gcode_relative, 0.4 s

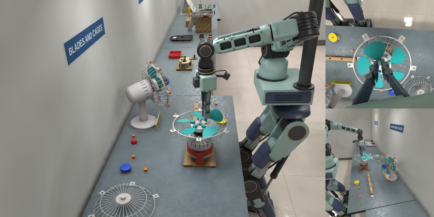R 359 320 225, 1 -1 -100, -28 96 -1, 11. Base. Camera 376 1495 863, 12 -88 -46, -99 -11 -6

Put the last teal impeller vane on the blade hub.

G91 G1 X0.1 Y1.1 Z-18.3 A0.4 B-0.4 C-0.3 S0.0
